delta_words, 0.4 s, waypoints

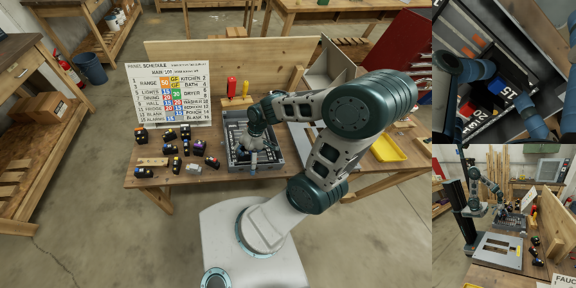R 151 650 396, 0 100 0, -100 0 -7, 34, tips 0 -26 156, 98 0 156, 0 27 156, -97 0 156. Base. Head -9 55. Camera 736, 0 82 57, 100 0 0

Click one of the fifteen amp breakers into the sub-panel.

R down 17 tipaway 0 close 16t500531480i500500500m500454466r499500500 B500500500
